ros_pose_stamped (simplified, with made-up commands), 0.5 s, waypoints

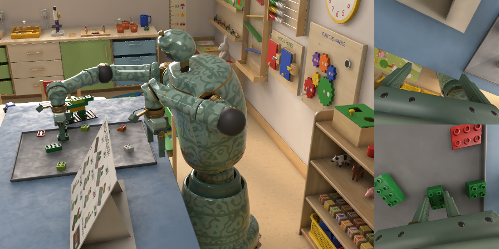R 659 -208 23, 0 1 -100, -17 -99 -1, 31. L 393 300 163, 0 0 -100, 0 -100 0, 110. Base. Camera 819 1597 893, -35 -83 -43, -92 39 0
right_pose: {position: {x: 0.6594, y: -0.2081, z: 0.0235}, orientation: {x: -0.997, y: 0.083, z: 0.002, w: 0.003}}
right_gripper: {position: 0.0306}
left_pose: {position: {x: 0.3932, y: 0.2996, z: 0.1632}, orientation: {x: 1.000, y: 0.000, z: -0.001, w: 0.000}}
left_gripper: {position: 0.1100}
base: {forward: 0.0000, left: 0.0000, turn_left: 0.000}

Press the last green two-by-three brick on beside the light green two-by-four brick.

right_pose: {position: {x: 0.6523, y: -0.2392, z: 0.0695}, orientation: {x: -0.998, y: 0.058, z: 0.001, w: 0.003}}
right_gripper: {position: 0.0000}
left_pose: {position: {x: 0.3931, y: 0.2995, z: 0.1633}, orientation: {x: 1.000, y: 0.000, z: 0.000, w: 0.000}}
